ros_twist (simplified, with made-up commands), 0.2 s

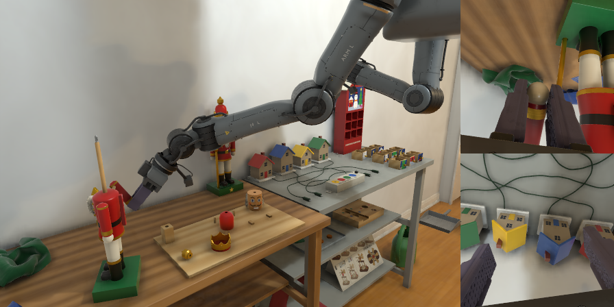R 398 -299 308, 27 -8 -96, -4 99 -9, 94. L 572 586 174, 43 51 -74, -76 65 0, 23. Base. Camera -140 1022 520, 62 -74 -27, -78 -63 -5

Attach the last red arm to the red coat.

right_twist: {linear: {x: 0.000, y: 0.000, z: 0.000}, angular: {x: 0.00, y: 0.00, z: 0.00}}
right_gripper: {position: 0.094}
left_twist: {linear: {x: -0.031, y: 0.066, z: 0.003}, angular: {x: 0.06, y: -0.06, z: 0.09}}
left_gripper: {position: 0.000}
cmd_vel: {linear: {x: 0.000, y: 0.000}, angular: {z: 0.00}}
